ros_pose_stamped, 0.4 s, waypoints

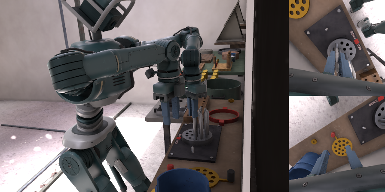R 374 -232 200, 1 0 -100, 30 95 0, 44. L 407 -39 139, 0 0 -100, -70 71 0, 11. Base. Camera 585 -1039 540, -33 90 -30, 94 32 -8
right_pose: {position: {x: 0.3737, y: -0.2324, z: 0.1996}, orientation: {x: 0.150, y: 0.989, z: 0.001, w: 0.004}}
right_gripper: {position: 0.0438}
left_pose: {position: {x: 0.4065, y: -0.0393, z: 0.1389}, orientation: {x: -0.381, y: 0.925, z: 0.000, w: 0.001}}
left_gripper: {position: 0.0109}
base: {forward: 0.0000, left: 0.0000, turn_left: 0.000}

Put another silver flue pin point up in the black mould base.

right_pose: {position: {x: 0.3735, y: -0.2319, z: 0.1997}, orientation: {x: 0.150, y: 0.989, z: 0.001, w: 0.004}}
left_pose: {position: {x: 0.4067, y: -0.0394, z: 0.1293}, orientation: {x: -0.379, y: 0.926, z: 0.006, w: -0.003}}
left_gripper: {position: 0.0000}
base: {forward: -0.0002, left: 0.0001, turn_left: 0.000}
